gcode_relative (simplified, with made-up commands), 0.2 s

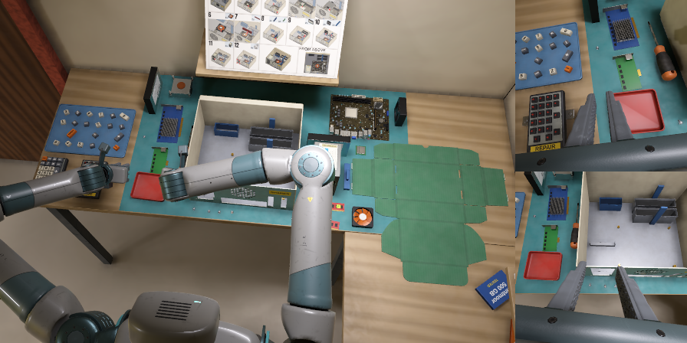R 578 106 1100, 52 0 -86, -10 -99 -7, 50. L 643 378 979, 57 0 -82, 0 -100 0, 18. Base. Camera -39 -168 2401, 45 6 -89, 12 -99 -1

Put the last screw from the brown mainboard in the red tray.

T1 G91 G1 X-9.8 Y-45.3 Z-1.1 A2.8 B3.3 C-5.3 S49.7
